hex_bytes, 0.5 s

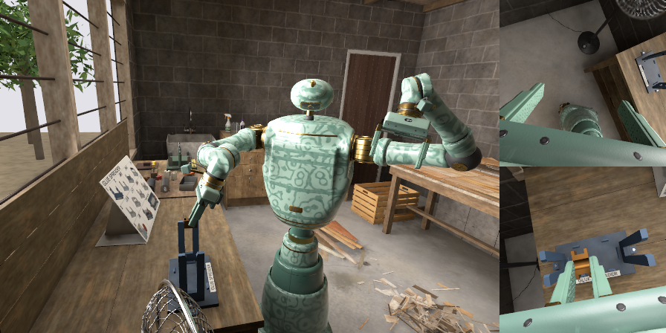R -155 385 756, -43 90 -10, -25 -1 97, 21. L 416 175 762, -29 91 -31, -91 -16 38, 110. Base. Camera 616, 1 27 96, 100 -4 0

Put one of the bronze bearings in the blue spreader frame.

800800800800800800FD58008008008008008000009E1A3A850
